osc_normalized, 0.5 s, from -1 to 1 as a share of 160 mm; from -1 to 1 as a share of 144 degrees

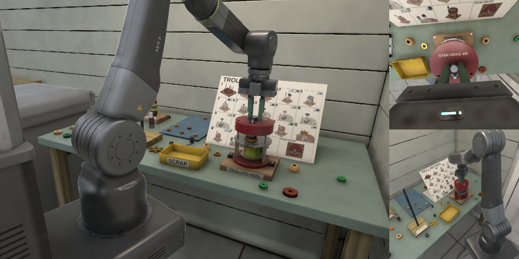R 533 -76 176, 0 0 -100, 29 -96 0, 20. Base. Camera -208 -483 417, 70 63 -33, 67 -74 2

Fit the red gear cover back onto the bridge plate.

[0.002, 0.002, -0.098, 0.000, 0.000, 0.000, 1.00, 0.000, 0.000, 0.000]
